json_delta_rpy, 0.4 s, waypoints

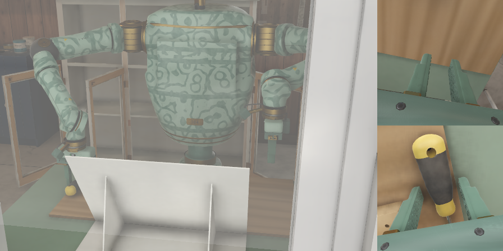R 416 -333 25, 0 -1 -100, -2 -100 1, 50. L 420 262 161, 0 1 -100, -100 -1 0, 25. Base. Camera 1629 221 681, -93 -15 -34, -16 99 0

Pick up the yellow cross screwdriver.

{"right": {"position": {"x": 0.8, "y": -0.9, "z": 0.8}, "rotation": {"roll": 0.0, "pitch": -0.1, "yaw": 0.0}, "grip": 0.00}, "left": {"position": {"x": 0.1, "y": 0.3, "z": -0.5}, "rotation": {"roll": -0.2, "pitch": 0.0, "yaw": 0.4}}, "base": {"forward": 0.2, "left": -0.3, "turn_left": 0.0}}
